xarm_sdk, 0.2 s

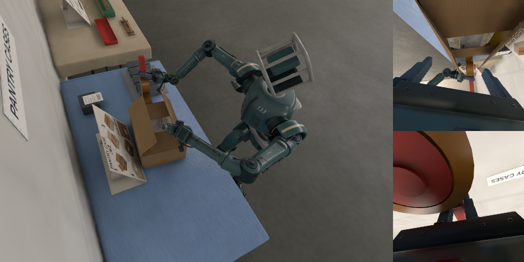R 600 -483 288, 94 -11 33, 2 97 25, 22. L 524 -61 279, 0 -75 -66, 94 -23 25, 110. Base. Camera 757 614 1240, -28 -52 -81, -93 34 11
right.set_servo_cartesian([599.6, -482.9, 288.0, 37.1, 65.6, 33.2])
right.set_gripper_position(169)
left.set_servo_cartesian([524.2, -60.8, 278.9, 159.2, 44.8, 61.4])
left.set_gripper_position(850)
base.move(0.0, 0.0, 0.0)

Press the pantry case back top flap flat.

right.set_servo_cartesian([599.4, -482.7, 289.2, 37.0, 65.5, 33.1])
right.set_gripper_position(3)
left.set_servo_cartesian([523.9, -60.6, 279.0, 159.2, 44.7, 61.3])
base.move(-0.2, 0.0, 0.0)
